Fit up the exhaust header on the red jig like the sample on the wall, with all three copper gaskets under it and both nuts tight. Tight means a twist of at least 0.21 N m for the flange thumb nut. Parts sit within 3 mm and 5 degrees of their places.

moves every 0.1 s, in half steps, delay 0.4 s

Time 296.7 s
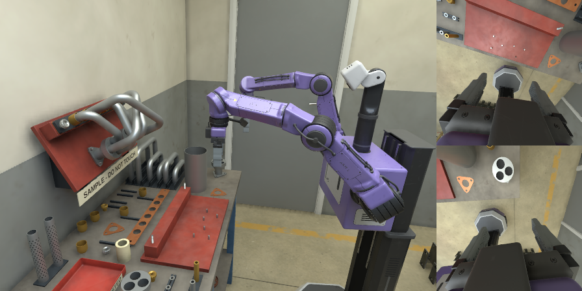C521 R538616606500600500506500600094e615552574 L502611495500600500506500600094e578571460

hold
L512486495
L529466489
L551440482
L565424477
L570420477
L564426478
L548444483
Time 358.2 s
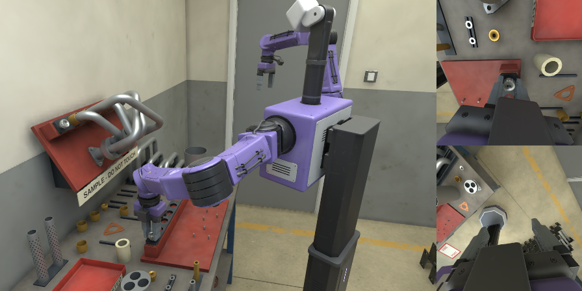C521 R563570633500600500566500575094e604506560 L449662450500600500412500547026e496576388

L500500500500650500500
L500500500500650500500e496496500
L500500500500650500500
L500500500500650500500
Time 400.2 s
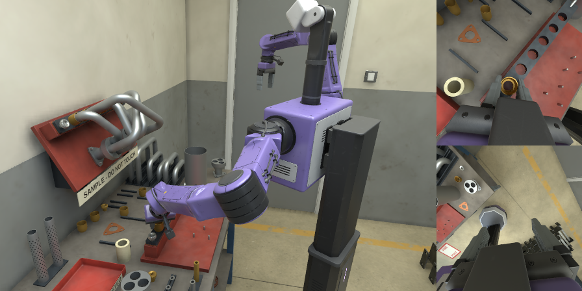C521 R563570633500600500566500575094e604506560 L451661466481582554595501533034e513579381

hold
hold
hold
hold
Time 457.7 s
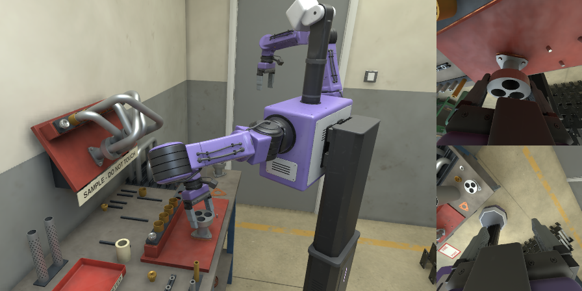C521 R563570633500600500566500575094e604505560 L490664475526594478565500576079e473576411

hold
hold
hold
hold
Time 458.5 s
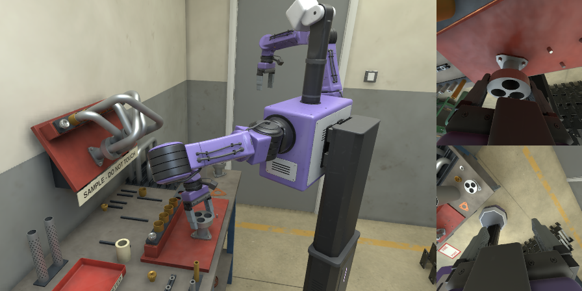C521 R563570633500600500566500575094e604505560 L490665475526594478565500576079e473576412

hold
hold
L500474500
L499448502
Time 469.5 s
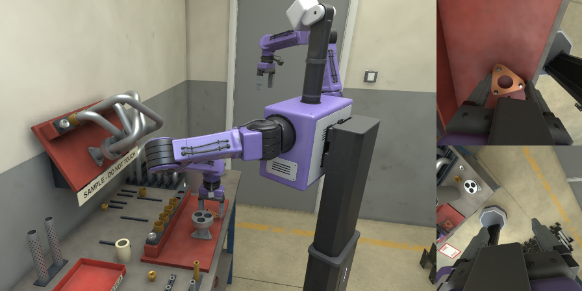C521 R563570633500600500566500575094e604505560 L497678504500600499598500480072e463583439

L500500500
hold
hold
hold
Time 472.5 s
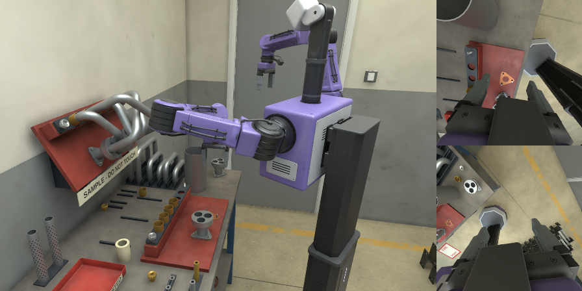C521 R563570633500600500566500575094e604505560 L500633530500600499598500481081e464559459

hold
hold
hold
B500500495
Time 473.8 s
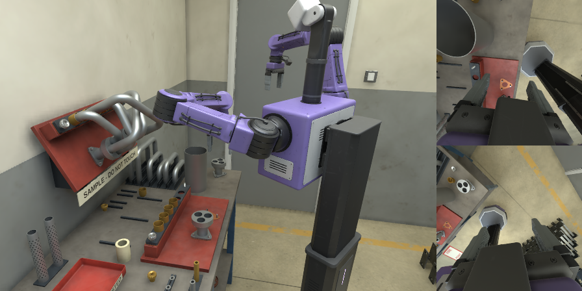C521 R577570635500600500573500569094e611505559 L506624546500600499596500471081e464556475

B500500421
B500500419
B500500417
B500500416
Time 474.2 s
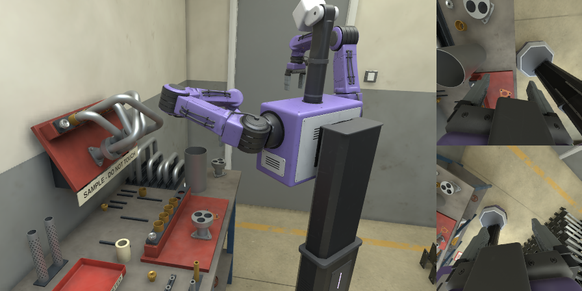C521 R605570634500600500584500554094e624505553 L519623560500600499589500454081e464556498

B500500417
B500500420
B500500423
B500500427
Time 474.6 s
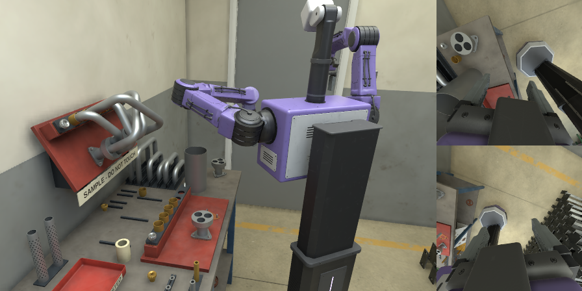C521 R640570626500600500595500533094e639505543 L539624575500600499575500434081e471556527

B500500432
L498500499501500498500 B500500439
B500500446
B500500454
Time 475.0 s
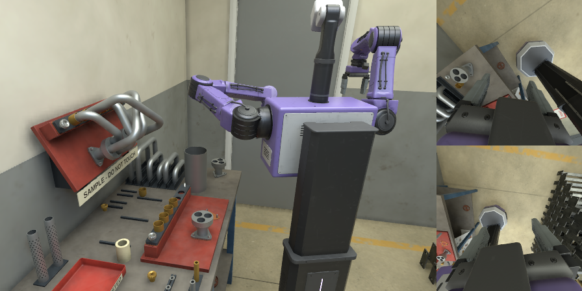C521 R673570610500600500600500509094e652505529 L562624584499600499558500418081e485556554

B500500462
R497498501 B500500471
B500500481
R496500503 L497500501 B500500491
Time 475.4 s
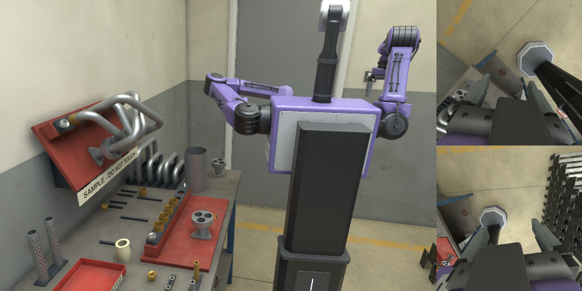C521 R692570594500600500600500493094e659505517 L579624587499600500543500410081e499556572

B503500498
R496500503 B513500501
B526500501
L501502507 B538500501
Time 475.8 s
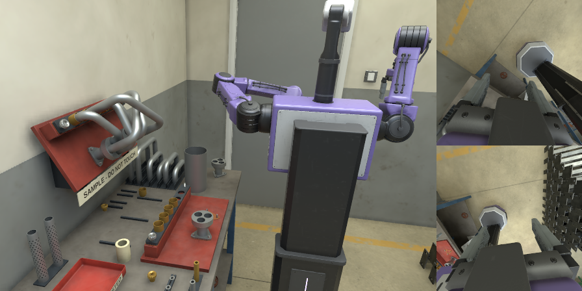C521 R704570582500600500598500482094e661505510 L590624587500600500533500406081e507556580

B547500501
B555500501
B562500501
B566500501
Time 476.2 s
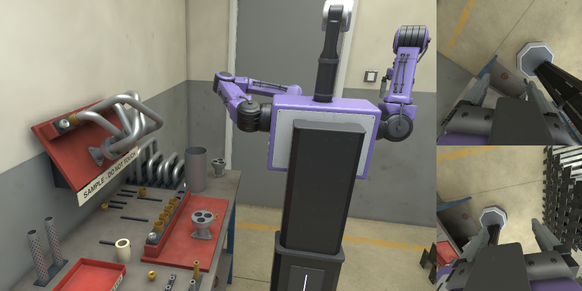C521 R704569585500600501598500481094e662505515 L590623591500600500533500406081e508556585

B566500500
B565500500
B561500500
B555500501
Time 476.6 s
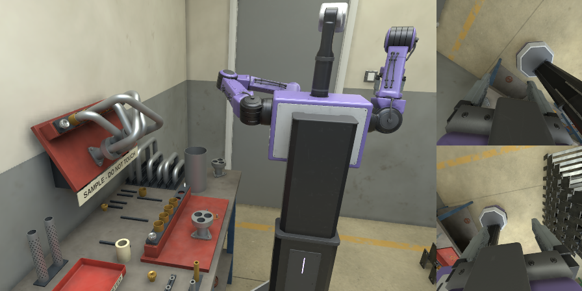C521 R709570609500600500598500481094e666505537 L595623615500600500533500406081e512556607

B546500500
B536500500
B525500500
B512500500
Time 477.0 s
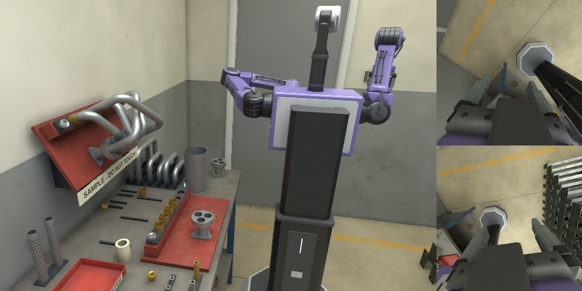C521 R714570637500600500598500481094e672505565 L600624642500600499533500406081e517556634

B503500502
B499500505
B500500510
B500500515
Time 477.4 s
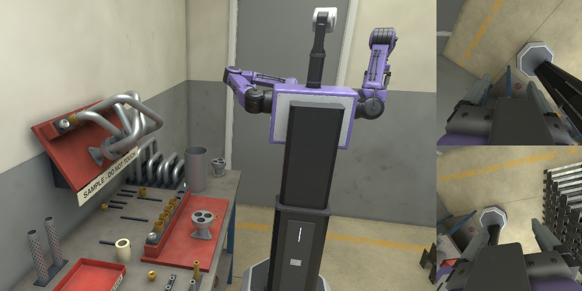C521 R717570653500600500598500482094e675505580 L603624658500600499533499406081e520556650

B500500520
R499502506 B500500525
L498500499 B500500529
B500500534
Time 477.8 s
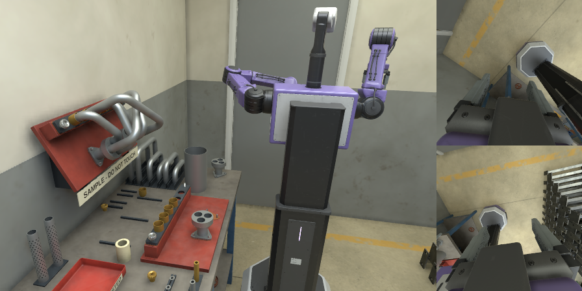C521 R715569654500600500599500483094e674505582 L601623658500600500534500406081e519556649

R496498498 B500500538
B500500543
B500500547
L497500501 B500500551
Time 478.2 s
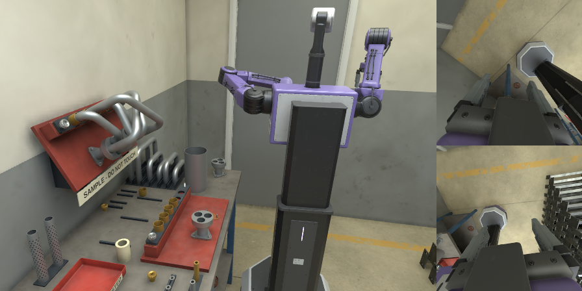C521 R708570663500600500599500490094e672505587 L594624658500600500541500409081e513556643

B500500555
B500500559
B500500562
B500500565
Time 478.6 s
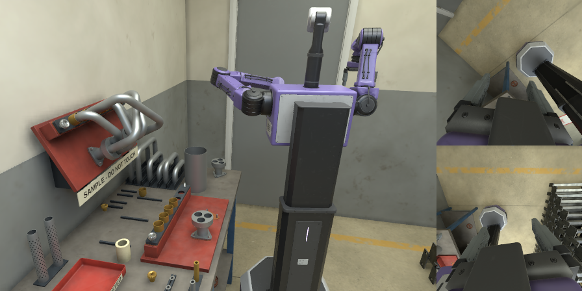C521 R694570675500600500600500502094e668505596 L582624656500600500552500415081e502556632

R499500502 B500500569
B500500572
B500500575
B500500577
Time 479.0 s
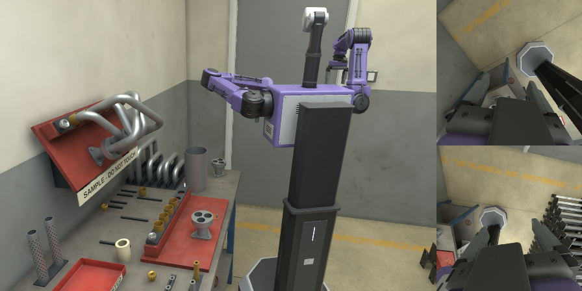C521 R672570689500600500598500519094e660505607 L564623651500600500566500425081e491556613

B500500580
B500500582
B500500584
B500500585
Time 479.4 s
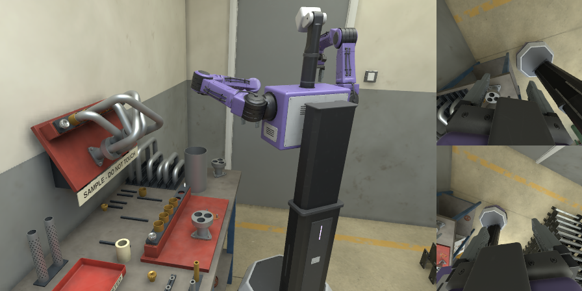C521 R642570701500600500592500540094e648505618 L545624642500600500580500440081e481556589

R499498497 B500500586
B500500588
B500500589
B500500589
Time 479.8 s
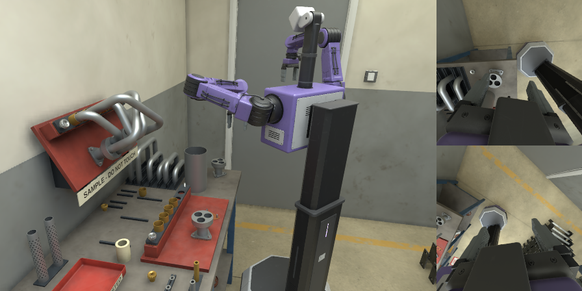C521 R606570707500600500580500560094e632505627 L526624625500600500592500461081e477556559

B500500589
R500500500 L501500498 B500500589
B500500589
B500500589
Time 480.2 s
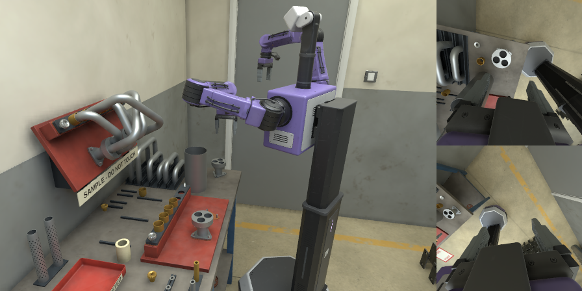C521 R572570704500600500564500577094e612505632 L513624607500600500599500483081e480556527

B500500588
B500500587
B500500585
B500500584
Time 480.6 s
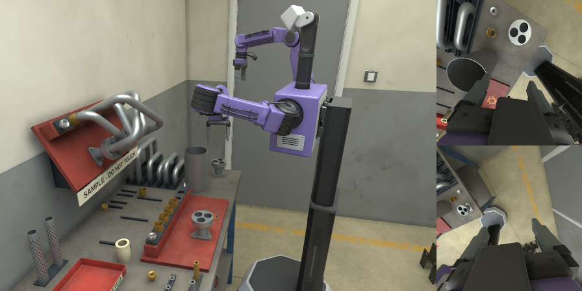C521 R530570689500600500539500592094e592505632 L502624578500600500599500512081e492556496

B500500582
B500500580
B500500577
B500500575
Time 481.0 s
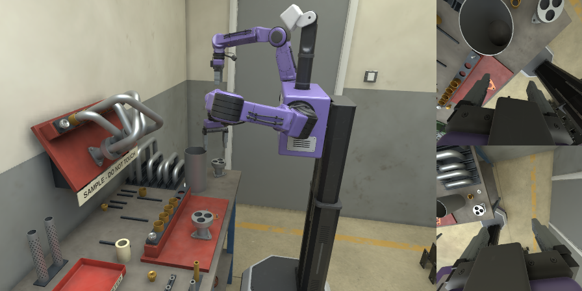C521 R499570666500600500514500599094e573505627 L499624552500600500593500537081e511556470

R502500501 B500500572
B500500569
B500500565
B500500562
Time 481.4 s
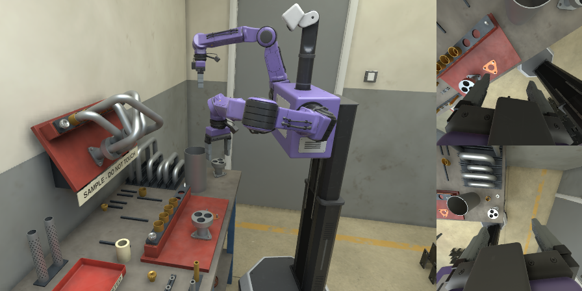C521 R478570642500600500493500600094e557505619 L502624531500600500583500556081e534556451

B500500559
B500500555
R501500503 B500500551
L499498502 B500500546
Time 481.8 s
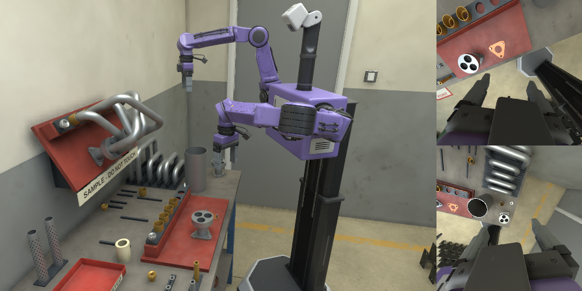C521 R462570611500600500470500595094e545505608 L511624508500600500568500574081e557556439

B500500542
B500500538
L499500502 B500500534
R502498501 B500500529
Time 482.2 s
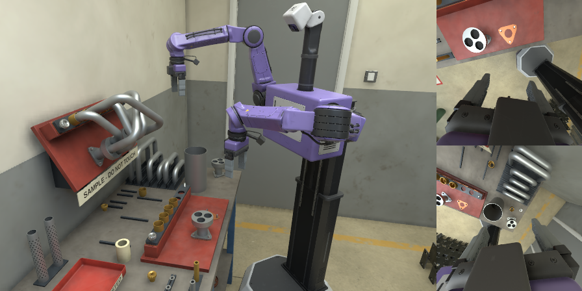C521 R454570587500600500455500589094e537505598 L520624494500600500555500584081e577556433

B500500524
B500500520
R501500503 B500500515
L499500502 B500500510
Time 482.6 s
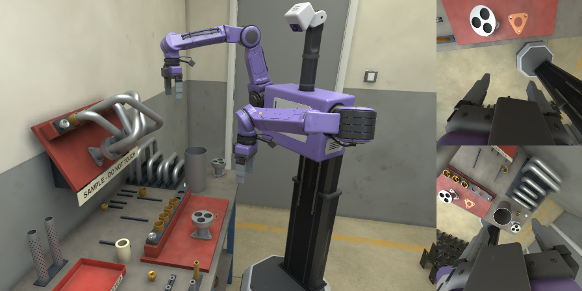C521 R452570570500600500445500583094e533505590 L528623485500600500545500589081e591556431

hold
hold
R499500502
hold
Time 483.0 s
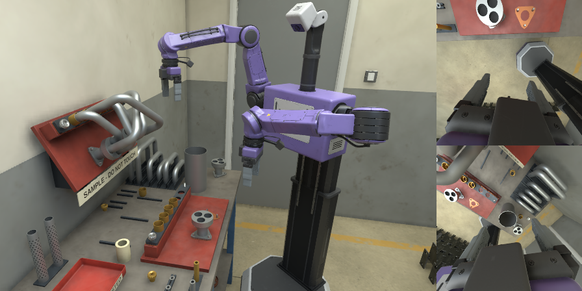C521 R451569561500600500440500580094e531505586 L532624481500600500539500592081e598556431

hold
hold
R493528512500498500500
R487558527502494501500
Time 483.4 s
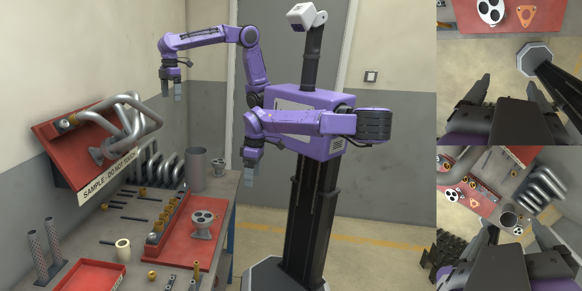C521 R451570560500600500439500579094e531505586 L533624480500600500538500592081e599556431

R479592543506484501500
R475610553510474503460
R474622559512464502460
R478626561517458502460
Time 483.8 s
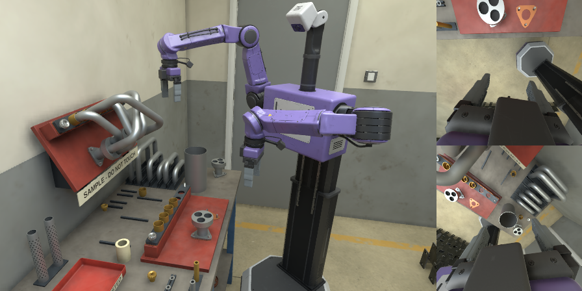C521 R451570560500600500439500579094e531505586 L533624480500600500538500592081e599556431

R484628562520456502489
R490628563520454502500
R499628564519454499500
R510628565517454498500
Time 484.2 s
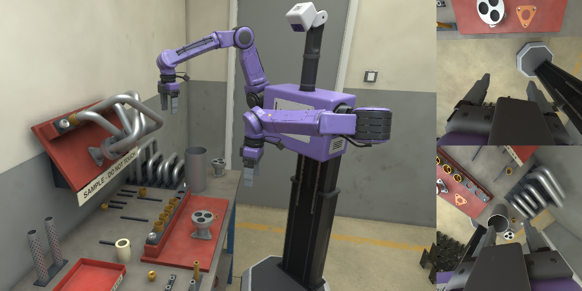C521 R447588569499600505429496570052e526507587 L532624480500600500538500592081e599556431

R523626565514454496500
R537622566511454497500
R549618564506454494500
R557614563501454494500
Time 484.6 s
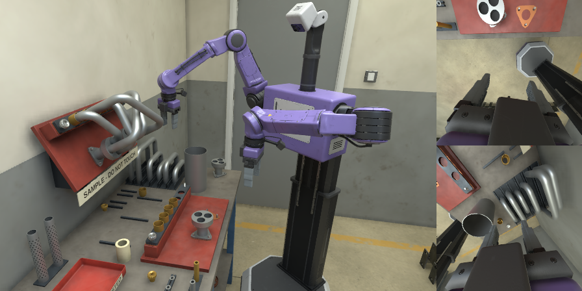C521 R446608579497599515414490550050e518510588 L532624480500600500538500592081e599556431

R564610565496454491500
R565606568490454490500
R566604571487454491500
R564602574484456491500
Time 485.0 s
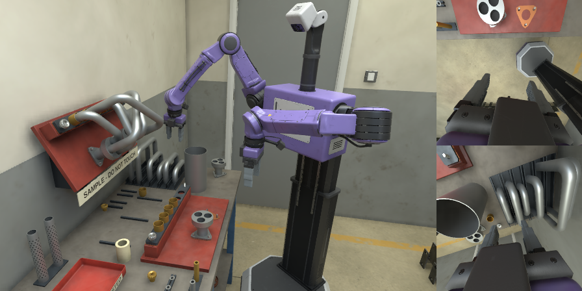C521 R451628589495598519404490527050e512513590 L532624480500600500538500592081e599556431

R560600577482456490500
R558598578482456490500
R554598580485456494500
R551600581487460495500
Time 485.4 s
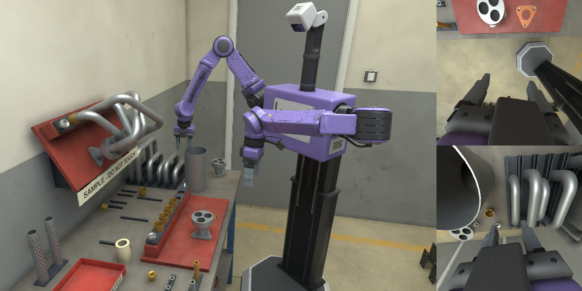C521 R461645600497599513400496502050e506517599 L532624480500600500538500592081e599556431

R544592574492470498500
R533578560494480499500
R523550538
R512526520
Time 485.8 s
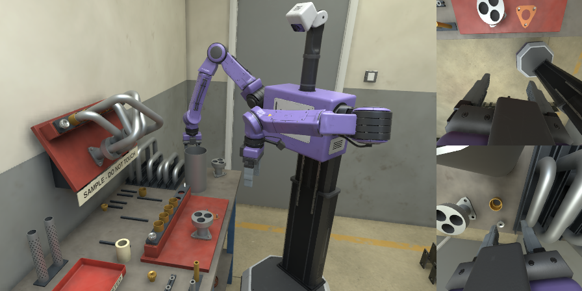C521 R470660612499600503402500479050e501526615 L532624480500600500538500592081e599556431

hold
hold
hold
R500500500
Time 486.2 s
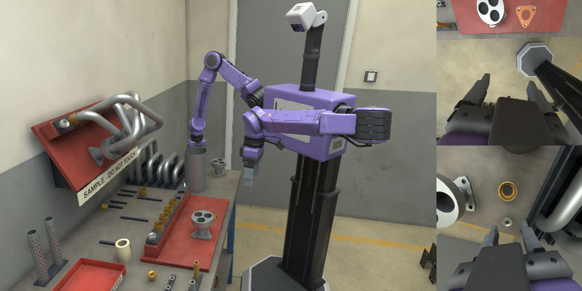C521 R475672621500600499405500468050e498536625 L532624481500600500538500592081e599556431

hold
hold
hold
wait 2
R499500497
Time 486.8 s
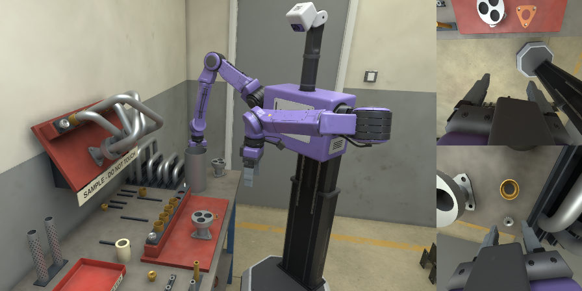C521 R475672621500600500405500468050e497536626 L532624480500600500538500592081e599556431

hold
hold
R500498500
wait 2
R502518501
R503538499
R504552500
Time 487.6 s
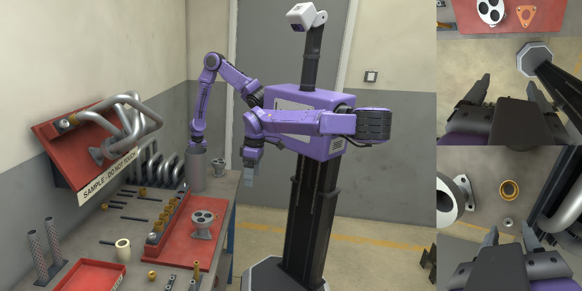C521 R475672621500600500405500468050e497536625 L532624480500600500538500592081e599556431

R504554502
R503540499502500501500
hold
hold
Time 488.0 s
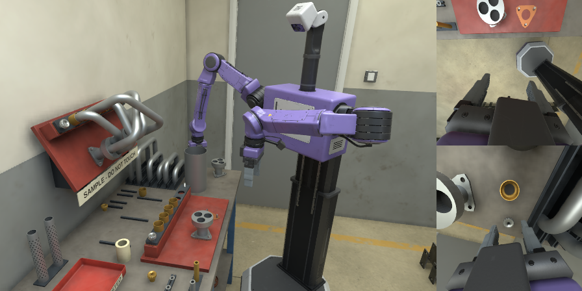C521 R475674621500600500405500468050e496538625 L533623480500600500538500592081e599556431

hold
R502500501
R502500501500500500460
R502500501500500500460
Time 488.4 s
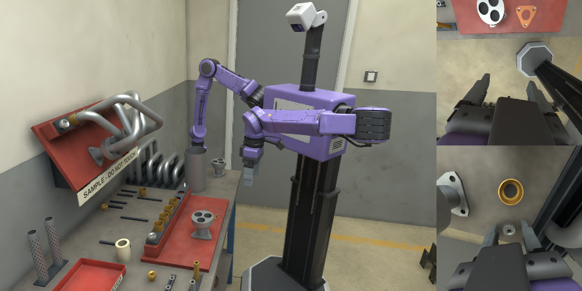C521 R476681621500600500405500468050e491544622 L532624480500600500538500592081e599556431

R500500500500500500460
R500500500500500500490
R500500500500500500490
R500500500500500500490
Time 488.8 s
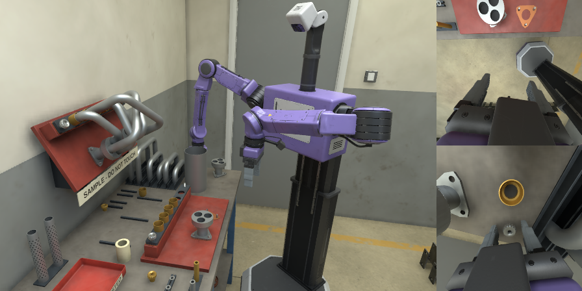C521 R476682621500600500405500468049e491544622 L532624480500600500538500592081e599556431

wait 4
R500484500
R498466499500498500500
R491436488501492498500
R481416476504484497500
R468406459505472496500
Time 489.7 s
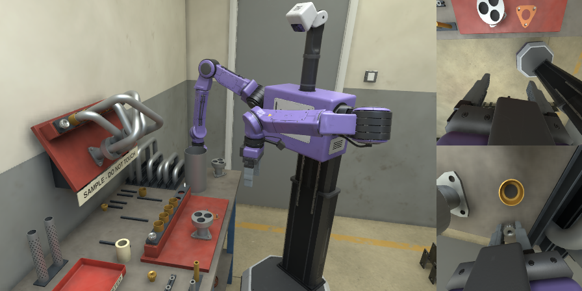C521 R476682621500600500405500468027e490544622 L532624480500600500538500592081e599556431

R457408445507462495500
R449416435509456491500
R444424428512452491500
R441432424512452491500
